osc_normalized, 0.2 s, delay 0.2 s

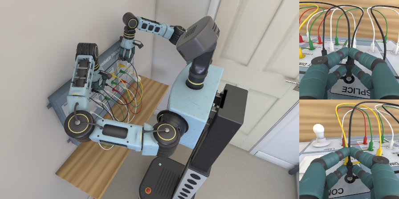R 484 -211 393, 7 14 -99, 2 99 14, 0, tips 19 -5 130, 19 5 130, -19 12 131, -19 -10 131. L 487 53 392, 6 -14 -99, -1 99 -14, 0, tips 19 4 130, 19 -5 132, -19 -11 130, -19 10 131. Base. Camera 2 545 1016, 26 -62 -74, -90 -43 5

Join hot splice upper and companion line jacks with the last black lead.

[0.016, -0.002, 0.005, 0.000, 0.000, 0.000, 1.00, 0.000, 0.000, 0.000, 0.000, 0.000, 0.000, 0.000, 0.000, 0.000, 0.000, 0.000, 0.000, 0.030, 0.003, 0.007, 0.000, 0.000, 0.000, 1.00, 0.000, 0.000, 0.000, 0.000, 0.000, 0.000, 0.000, 0.000, 0.000, 0.000, 0.000, 0.000, 0.000, 0.000, 0.000]
